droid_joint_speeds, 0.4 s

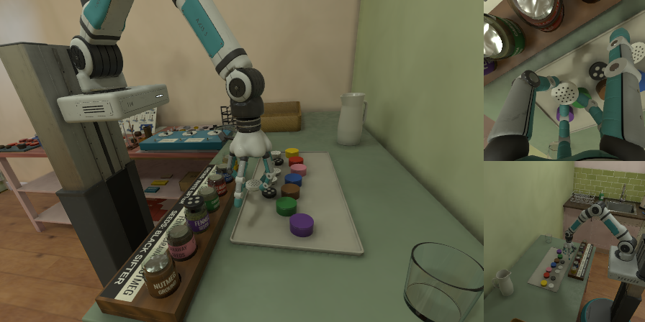R joints 19 46 102 0 32 -24, 562 -175 95, 0 0 -100, 100 8 0, 41, tips 0 -27 146, 99 -32 140, 17 24 146, -17 23 146, -97 -32 141. Torso joints 871. Base. Camera 646 -690 390, -19 90 -40, 98 17 -9

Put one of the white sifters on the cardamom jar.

[0.21, -0.44, 0.52, -0.02, -0.07, -1.08, 0.84, 0.000, -0.001, 0.003, -0.008, 0.003, 0.005, 0.000, 0.000, 0.000, 0.000, 0.000, 0.000, 0.013, 0.005, 0.008, 0.000, 0.000, 0.000, 0.000]
